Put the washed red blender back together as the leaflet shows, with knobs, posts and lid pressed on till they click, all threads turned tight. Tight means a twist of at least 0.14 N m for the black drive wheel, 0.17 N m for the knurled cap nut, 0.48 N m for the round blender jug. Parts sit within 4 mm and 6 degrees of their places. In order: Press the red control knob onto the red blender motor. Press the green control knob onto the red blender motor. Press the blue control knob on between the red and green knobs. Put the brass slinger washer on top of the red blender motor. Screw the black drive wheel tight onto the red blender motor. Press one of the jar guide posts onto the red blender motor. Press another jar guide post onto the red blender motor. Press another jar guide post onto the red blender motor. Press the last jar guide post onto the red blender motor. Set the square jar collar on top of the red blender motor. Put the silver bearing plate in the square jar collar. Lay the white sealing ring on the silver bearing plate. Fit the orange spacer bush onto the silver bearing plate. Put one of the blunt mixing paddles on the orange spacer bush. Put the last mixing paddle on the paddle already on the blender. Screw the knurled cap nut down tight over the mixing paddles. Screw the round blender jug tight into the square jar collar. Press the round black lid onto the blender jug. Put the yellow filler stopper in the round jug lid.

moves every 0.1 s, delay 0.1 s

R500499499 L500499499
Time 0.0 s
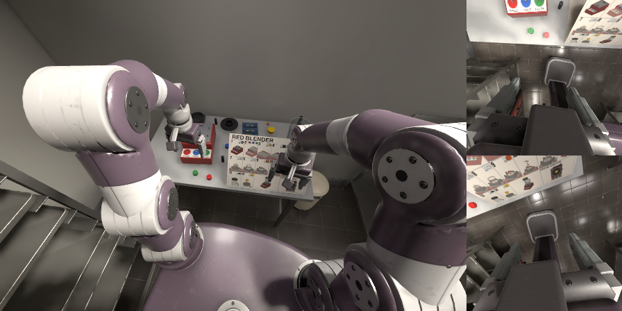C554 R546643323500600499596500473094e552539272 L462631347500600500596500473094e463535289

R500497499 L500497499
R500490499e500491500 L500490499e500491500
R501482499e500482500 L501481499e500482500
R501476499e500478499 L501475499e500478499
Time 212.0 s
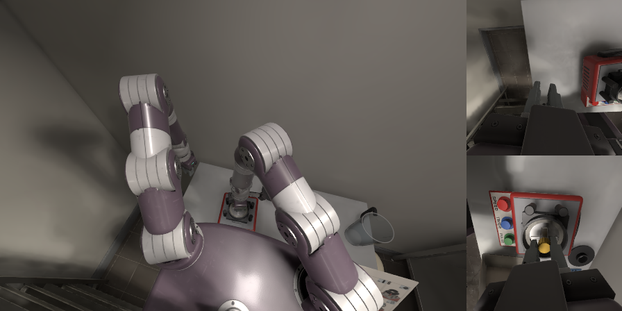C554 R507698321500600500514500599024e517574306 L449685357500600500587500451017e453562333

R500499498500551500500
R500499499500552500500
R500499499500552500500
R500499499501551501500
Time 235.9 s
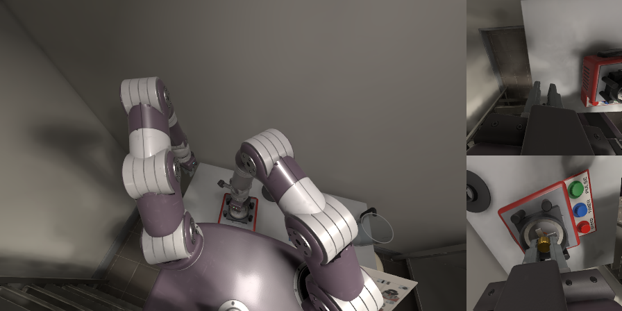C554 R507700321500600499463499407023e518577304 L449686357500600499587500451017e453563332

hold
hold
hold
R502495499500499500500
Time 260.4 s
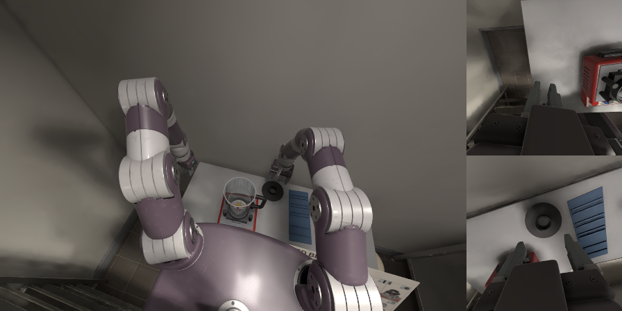C554 R557712360500600498595499469076e557596323 L449684357500600500587500451017e453562329

R500554498501485500500
R500539498502489500500
R500525498502493500500
R500512498
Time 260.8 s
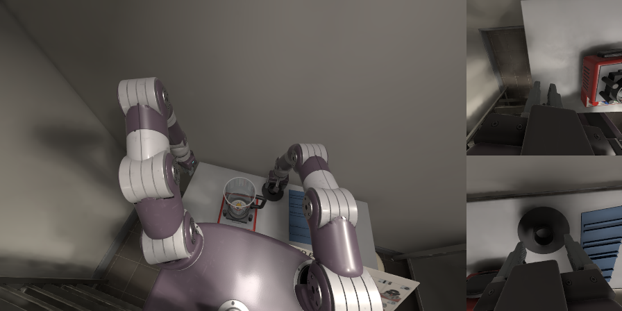C554 R557730359500600499599500486076e557612325 L448684357500600500587500451017e453562329

hold
hold
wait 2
R501500498
R502500498
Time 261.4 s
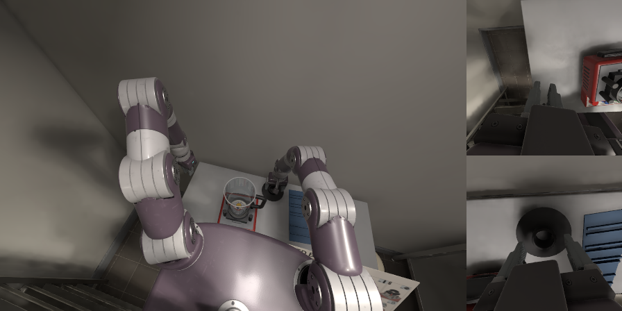C554 R557731359500600500599500486076e557613325 L449684357500600500587500451017e453562329

hold
hold
hold
R500507500500499501500
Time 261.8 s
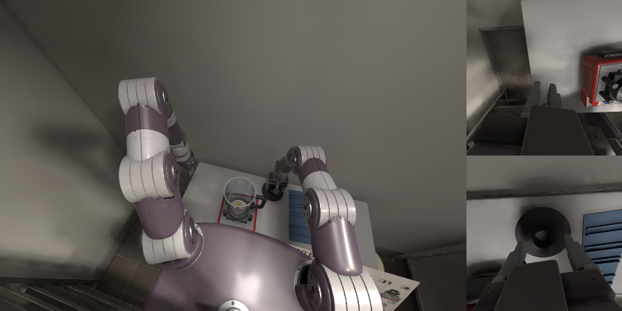C554 R558732359500600500599500487076e557613325 L449684357500600500587500451017e453562329

R499514500
R499515499
R500513499
R501507499
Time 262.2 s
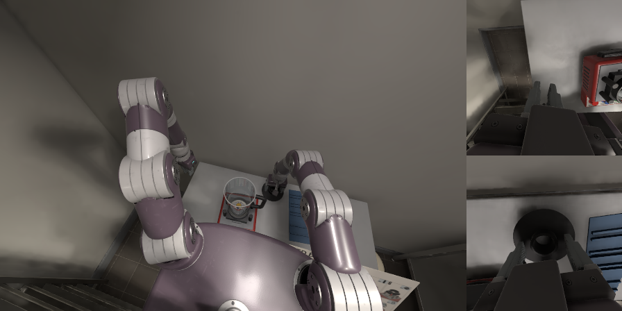C554 R557738360499600499599501487076e557620325 L449684357500600500587500451017e453562329

hold
hold
R500499499
R500499499500500500460
R500499499500500500460
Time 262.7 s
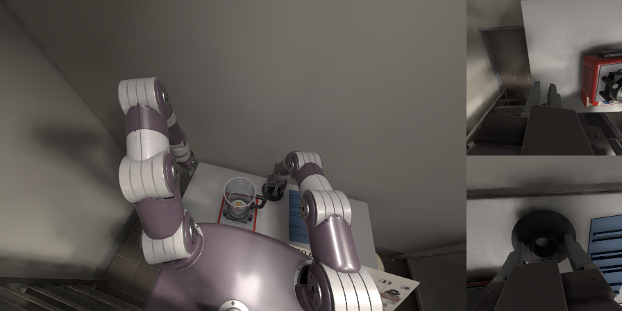C554 R557738360499600500599501487076e557621325 L449684357500600500587500451017e453562329

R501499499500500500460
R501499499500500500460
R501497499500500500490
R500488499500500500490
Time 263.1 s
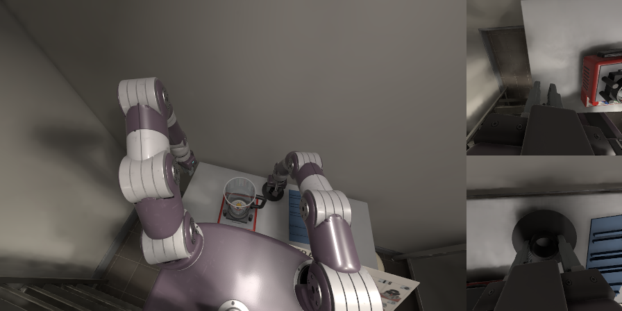C554 R557738360499600499599500487051e557620325 L449684357500600500587500451017e453562329

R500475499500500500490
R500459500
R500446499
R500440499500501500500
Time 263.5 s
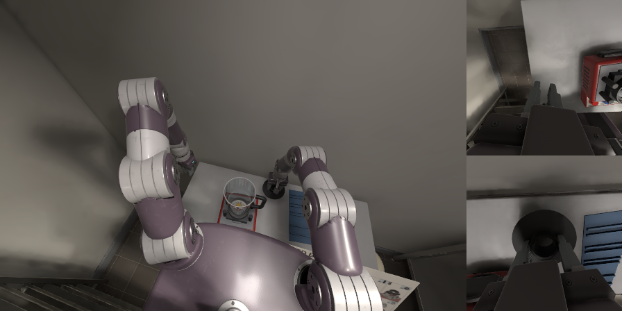C554 R557725360500600500599500487051e557604324 L448684357500600499587500451017e453562329

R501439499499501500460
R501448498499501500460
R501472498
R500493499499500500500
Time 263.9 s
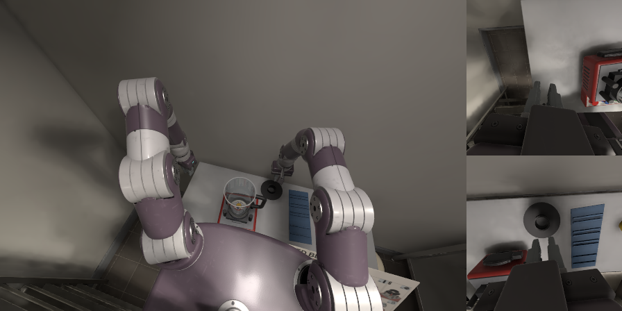C554 R557702360500600501599500486000e557587321 L449684357500600499587500451017e453562330

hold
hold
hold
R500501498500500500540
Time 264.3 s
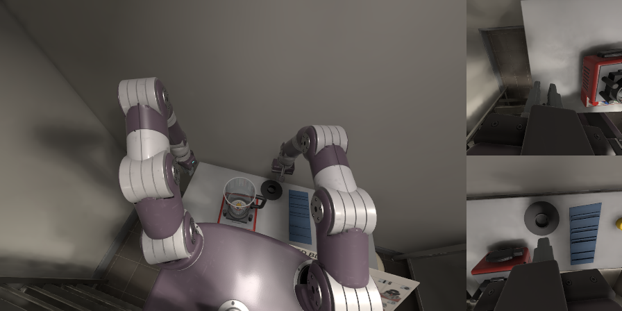C554 R557702360500600499599500486000e557587320 L449684357500600499587500451017e453562329

R500509499500500500540
R499520500500500500540
R499535501500500500536
R498546502
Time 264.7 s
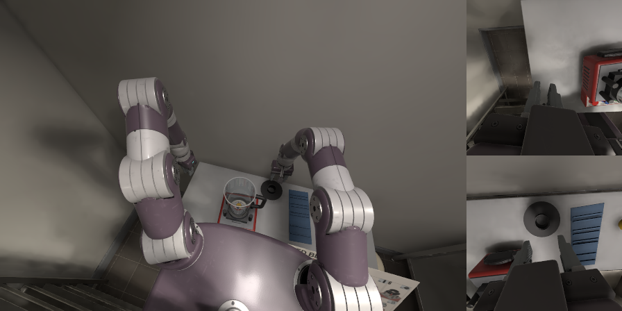C554 R557711360500600499599500486076e556596323 L449684357500600500587500451017e453562329

R498547501501500500500
R498541500
R499530500
R500518500
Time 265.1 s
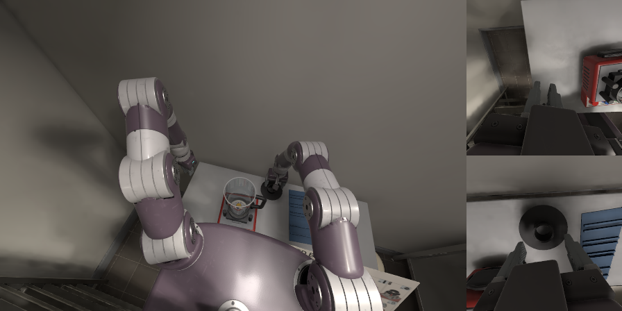C554 R556728361500600499599500486076e556612325 L449684357500600500587500451017e453562329

R500508499
hold
hold
hold
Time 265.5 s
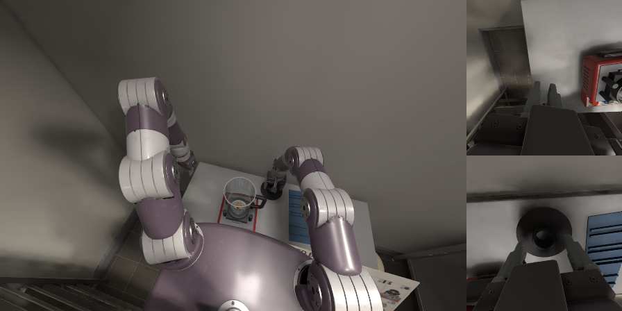C554 R556731361500600499599500486076e556615325 L449684357500600500587500451017e453562329

R501506500
R501514500
R501516499
R501513499
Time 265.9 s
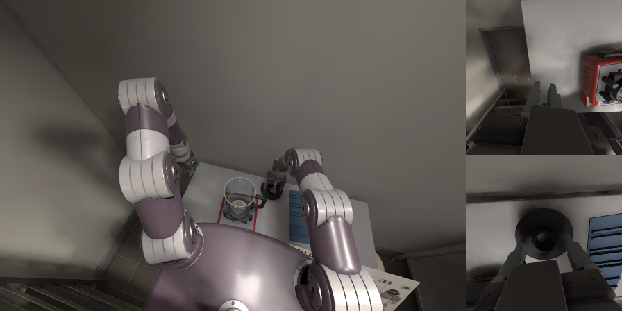C554 R556735361500600499599500486076e556620325 L449684357500600500587500451017e453562329

R501507499
hold
hold
R500499499500500500460
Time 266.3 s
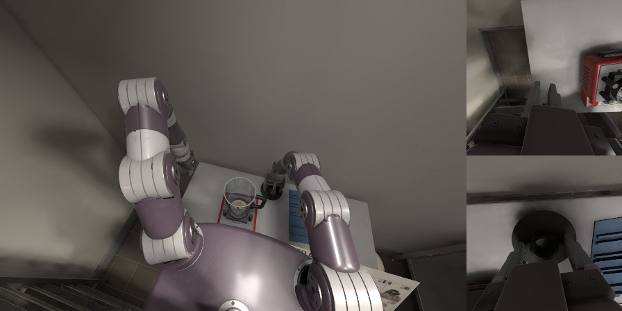C554 R556738361500600500599500486076e556622325 L449684357500600500587500451017e453562329

R500499499500500500460
R500499499500500500460
R501499499500500501460
R501497499501500501490
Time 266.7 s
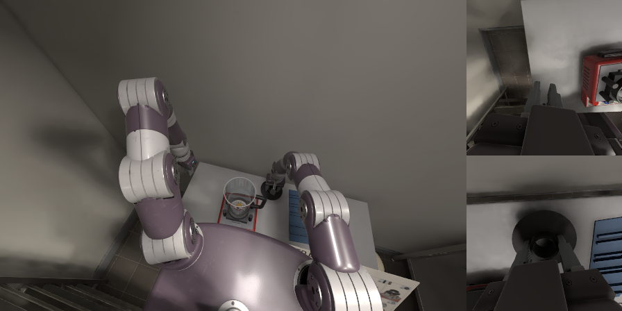C554 R556738361500600499599500486050e556622325 L449684357500600500587500451017e453562329

R501487499501500500490
R500475499500500500490
R500459499
R500446499
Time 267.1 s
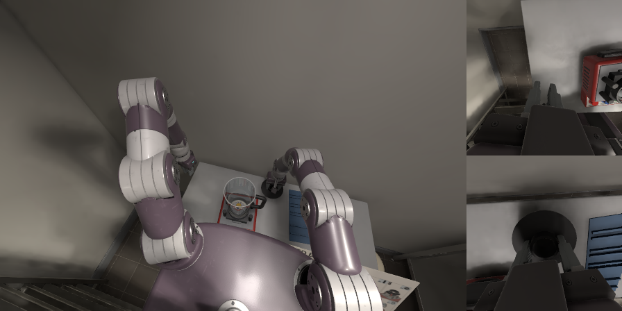C554 R556728361499600500599501486051e556611325 L448684357500600499587500451017e453562329

R500439499
R501438499499501500500
R501438500
R501438500
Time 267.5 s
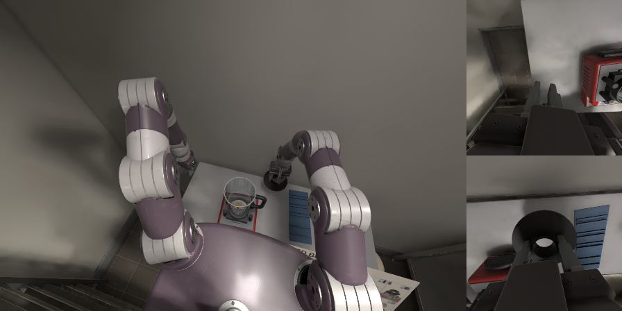C554 R556702362499600500599501485051e556588321 L449684357500600499587500451017e453562329

R500438499
R499438497
R494439494500501500500
R489440491
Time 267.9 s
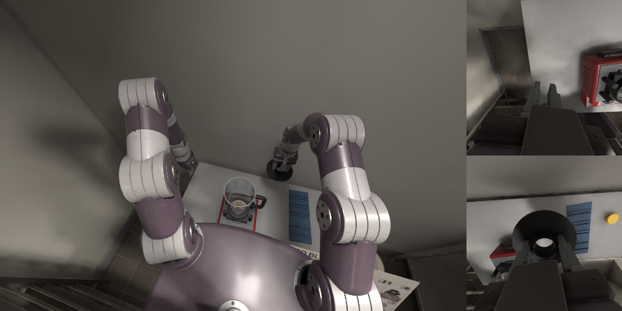C554 R554676361499600501599501485051e555569311 L448684357500600499587500451017e453562329

R481444485
R473450479499500500500
R465458473499501500500
R460466469
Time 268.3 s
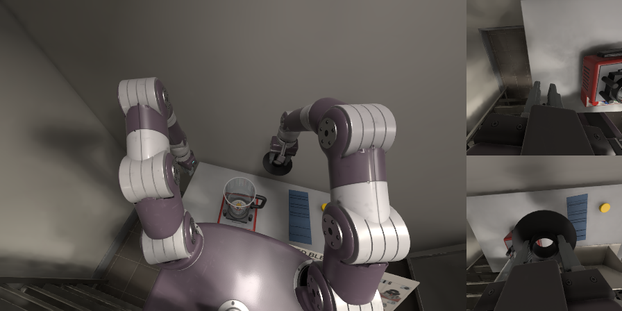C554 R543655352500600501599500484051e549554298 L449684357500600499587500451017e453562329

R456474466
R454479465
R453482464499501501500
R453484464
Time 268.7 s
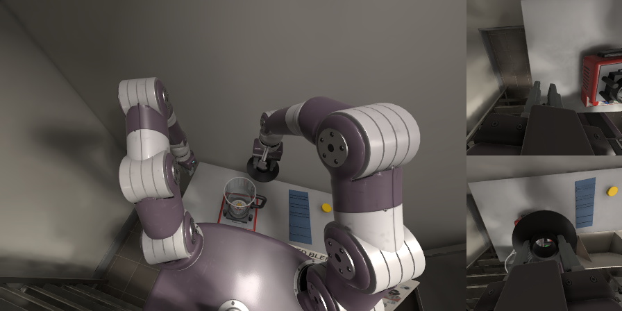C554 R524645338500600500598500483051e542546286 L449684357500600499587500451017e454562330

R457490466
R463496471
R476504481
R489509490
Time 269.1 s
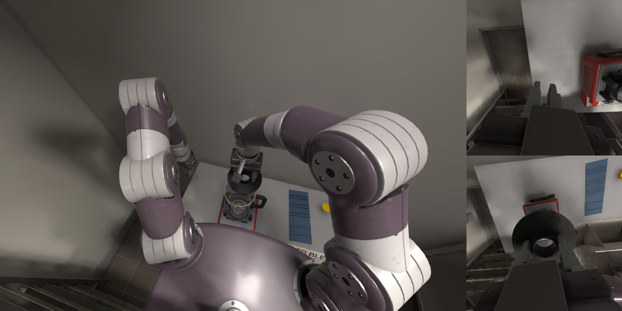C554 R509644327500600500598500482051e536544280 L449684357500600500587500451017e454562330

R497507495
hold
R500499498
hold
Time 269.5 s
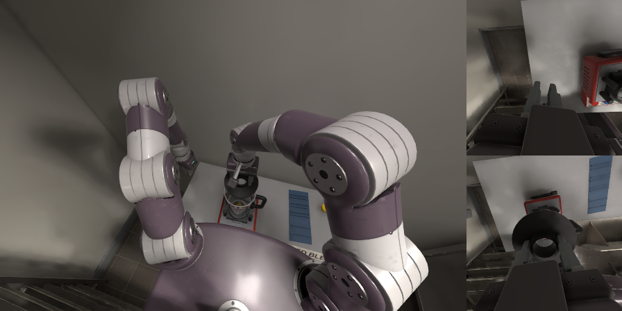C554 R508646326500600500598500482051e535545280 L449684357500600499587500451017e454562330

hold
hold
R501500499
R501501497
R500502496
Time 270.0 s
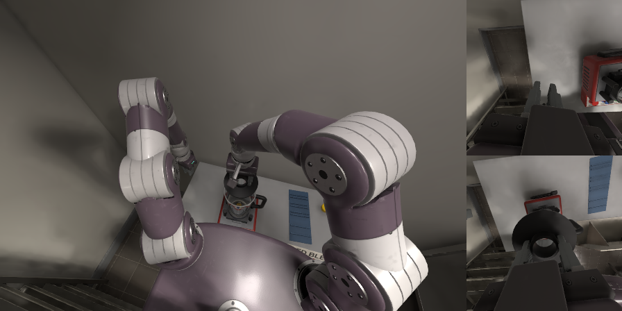C554 R508646326500600500598500482051e535545280 L449684357500600499587500451017e454562330

R500503495
R500503495
R500502495
R501502496
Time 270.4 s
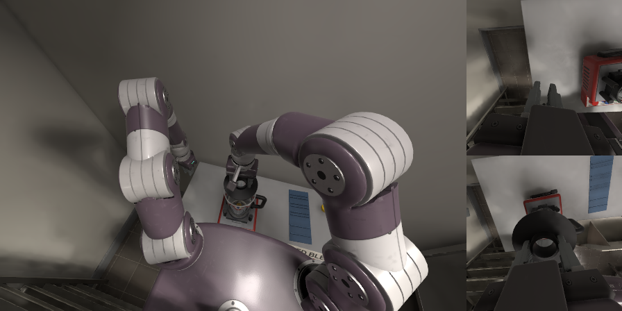C554 R507648324500600500598500482051e535545280 L449684357500600500587500451017e454562330

R501503496
R501503495
R500503495
R500503495
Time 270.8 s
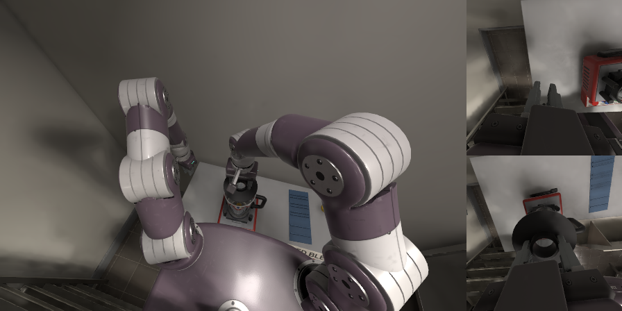C554 R507649323500600500598500482051e534545280 L449684357500600499587500451017e454562330

R500503496
R500502496
R501502495
R501503496
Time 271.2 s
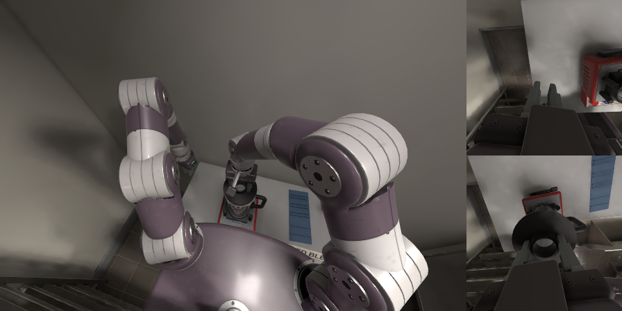C554 R507651321500600500598500482051e534546280 L449684357500600499587500451017e454562330

R500504498
R500504498
R501504498
R501504498
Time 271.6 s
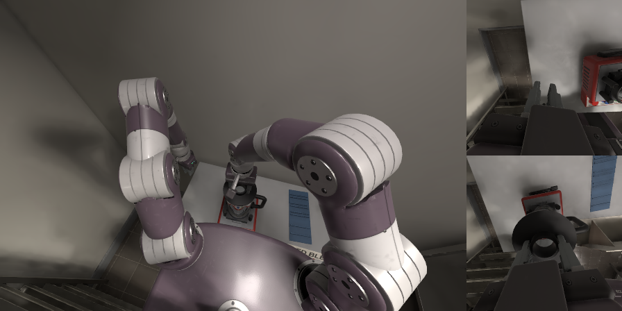C554 R507653321500600500598500482051e533546281 L449684357500600499587500451017e454562330

R501504498
R501504499
R501505499
R501508499
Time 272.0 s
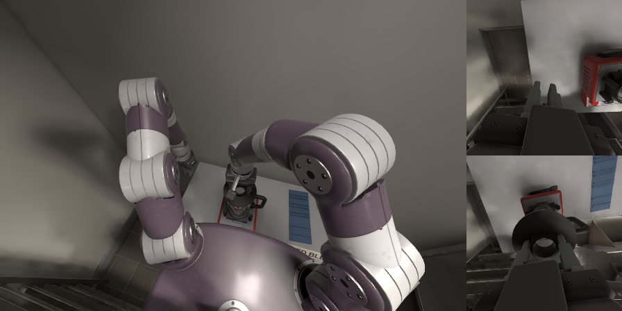C554 R507655321500600499598500482051e533547282 L449684357500600500587500451017e454562330

R501510499
R501512498
R500513498
R500515498
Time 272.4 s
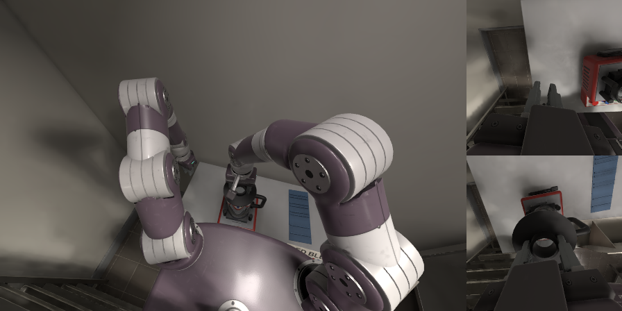C554 R507655322500600501599500483051e532547283 L449684357500600500587500451017e453563331

R500517498
R500499500500500500500 L500500500
R500499499500501500500
hold
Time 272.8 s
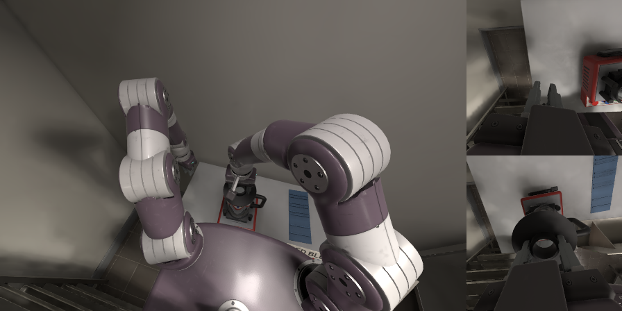C554 R507655321500600500599500483050e532547282 L449684357500600500587500451017e453563330

hold
hold
hold
R500500499500501501512
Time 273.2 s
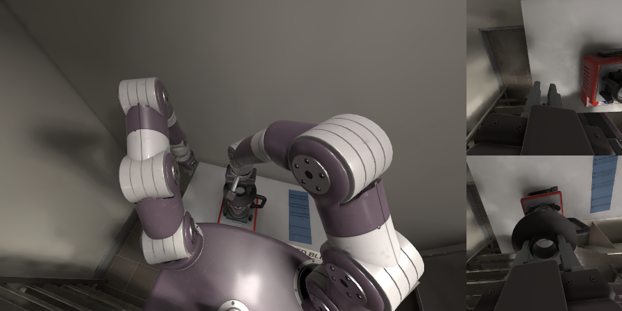C554 R507655321500600500599500483050e532547282 L449684357500600500587500451017e453562330

R500500498
hold
R501500498
R501499498
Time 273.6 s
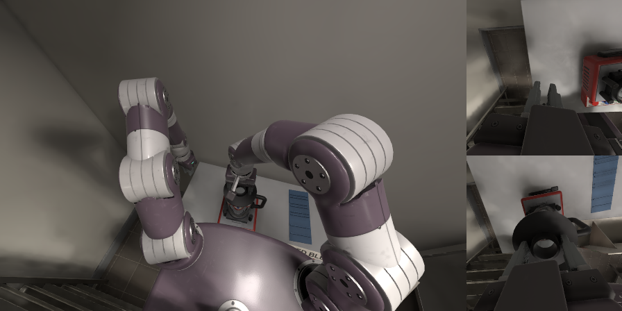C554 R507655321500600500598500483062e533547282 L449684357500600499587500451017e454562330

R502490498
R503478498500500501509
R513472499
R527473501
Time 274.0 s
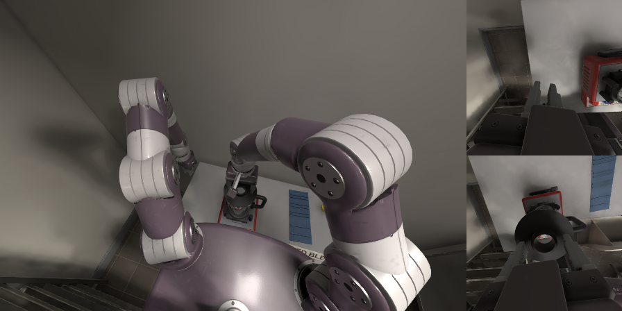C554 R509648321499600500598501483071e537544277 L449684357500600499587500451017e454562330

R542487503
R554506504
R558519504
R558526504
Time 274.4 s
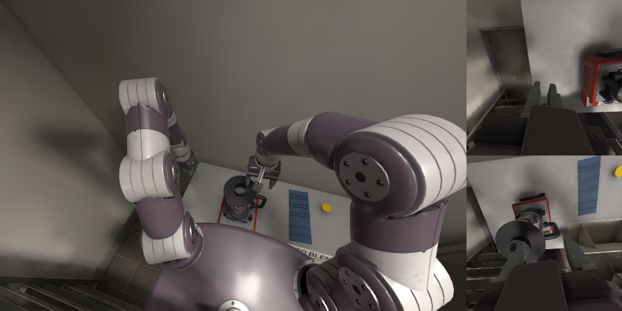C554 R530648324498600500598502483071e545542277 L449684357500600500587500451017e453562330

R557530503
R557531503
R557531503
R557530503
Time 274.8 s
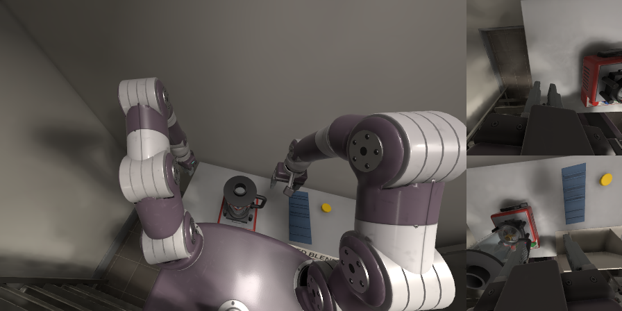C554 R554662326498600500598502482071e555547286 L449684357500600500587500451017e453562330

R557531503
R557531503
R557531503
R556531503
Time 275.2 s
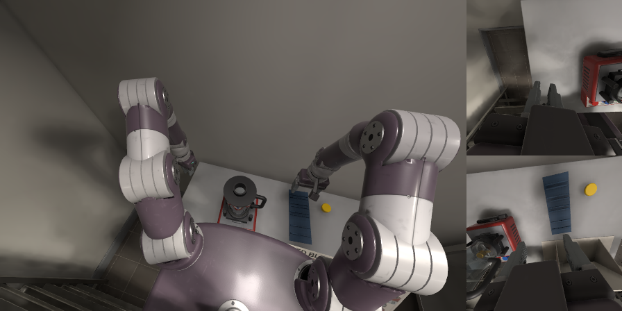C554 R578675328497600500598503483071e570557296 L449684357500600500587500451017e453562330

R556531502
R556531503
R555532503500500498500 L500499499
R554534503
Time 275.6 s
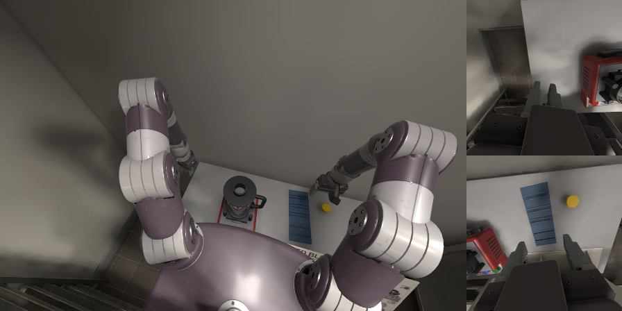C554 R601689330498600500598502483071e586570301 L448684357500600500587500451017e453562330

R550539502
R545544502
R538550502
R530554501
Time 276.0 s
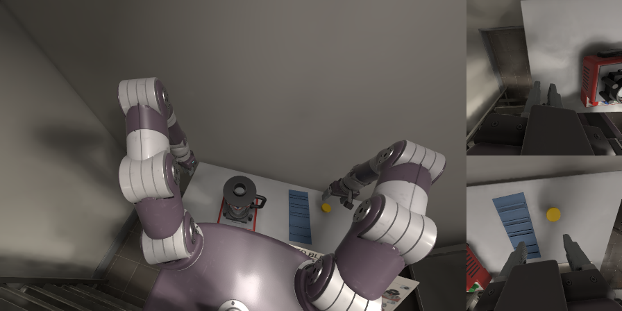C554 R620708332498600499598502483071e600590304 L448684357500600500587500451017e453562330

R520555500
R511552499
R505540499
R501526499
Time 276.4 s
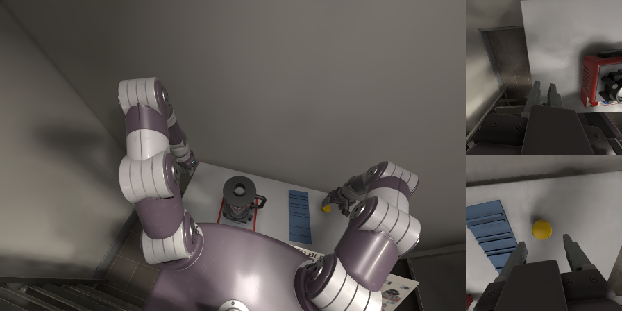C554 R627730332498600499598502483071e604612305 L448684357500600500587500451017e453562329

R500513499
R499505499
hold
hold
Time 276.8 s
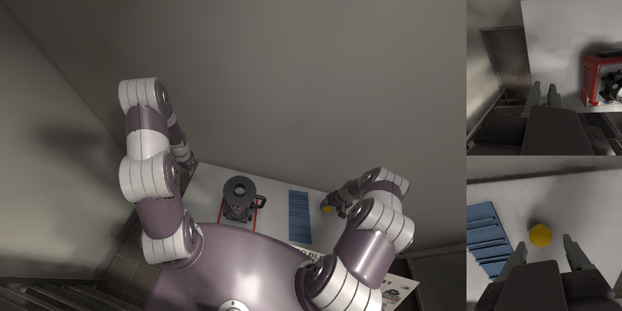C554 R627733332499600500598501483071e605615305 L448684357500600500587500451017e453562330

hold
R500499499
R499501501
R497507504
R496512506
R498514504
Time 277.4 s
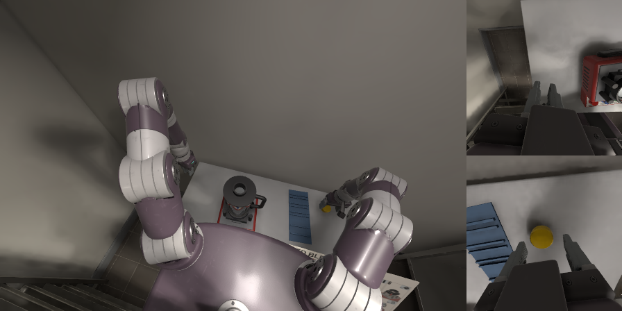C554 R626735333499600500598501483071e604619306 L448684357500600500587500451017e453562330

R499512501
hold
R500500499
hold
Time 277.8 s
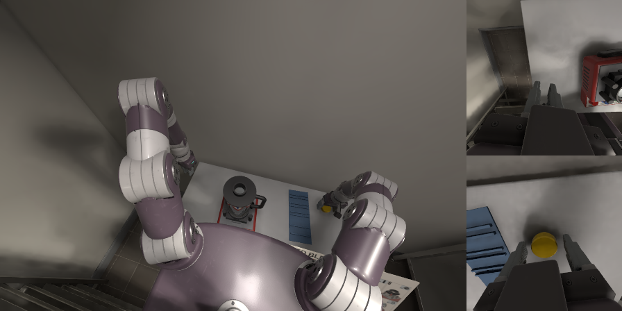C554 R626739334499600500598501483071e603622306 L448684357500600500587500451017e453562329

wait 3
R499499499
hold
hold
R499499499500500500460
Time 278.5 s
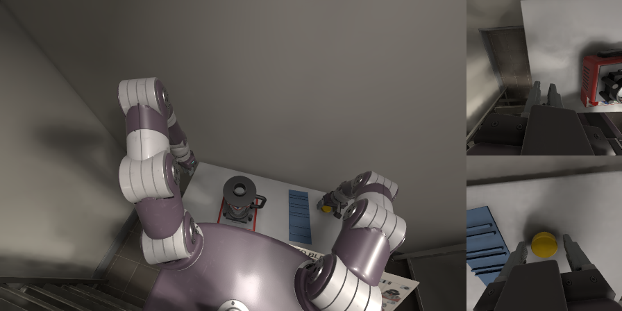C554 R625739334499600500598501483071e603622306 L448684357500600500587500451017e453562330

R499499499500500500460
R500499500500500500460
R500499500500500500490
R499498499500500499490
